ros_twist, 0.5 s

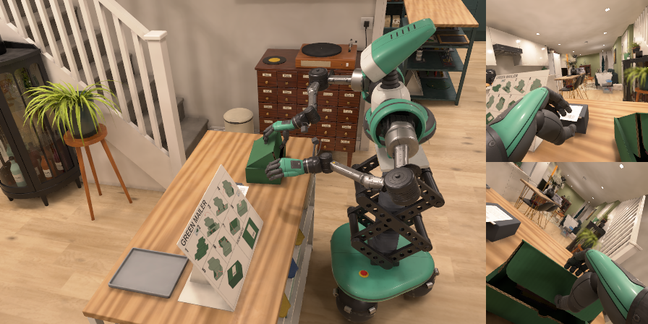R 527 6 937, 37 -2 -93, 93 -4 37, 55, tips 15 11 124, 21 82 125, 4 82 125, -13 81 121, -28 84 110. L 514 247 953, 69 -32 -65, -72 -45 -53, 24, tips 15 -27 124, 21 -66 126, 4 -67 125, -12 -67 121, -27 -69 109. Base. Camera 395 1587 1884, 15 -82 -55, -99 -13 -6

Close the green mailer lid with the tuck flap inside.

right_twist: {linear: {x: -0.027, y: 0.002, z: -0.034}, angular: {x: 0.01, y: 0.14, z: 0.00}}
right_gripper: {position: 0.060}
right_thumb: {thumb_x: 0.002, thumb_y: -0.005, thumb_z: 0.000}
right_index: {index_x: 0.000, index_y: 0.009, index_z: 0.000}
right_middle: {middle_x: 0.002, middle_y: 0.007, middle_z: 0.000}
right_ring: {ring_x: 0.000, ring_y: 0.008, ring_z: 0.000}
right_little: {little_x: -0.001, little_y: 0.009, little_z: 0.000}
left_twist: {linear: {x: 0.024, y: 0.059, z: -0.027}, angular: {x: 0.58, y: -0.40, z: -0.12}}
left_gripper: {position: 0.024}
left_thumb: {thumb_x: 0.000, thumb_y: 0.000, thumb_z: 0.000}
left_index: {index_x: 0.000, index_y: 0.000, index_z: 0.000}
left_middle: {middle_x: 0.000, middle_y: 0.000, middle_z: 0.000}
left_ring: {ring_x: 0.000, ring_y: 0.000, ring_z: 0.000}
left_little: {little_x: 0.000, little_y: 0.000, little_z: 0.000}
cmd_vel: {linear: {x: 0.000, y: 0.000}, angular: {z: 0.000}}
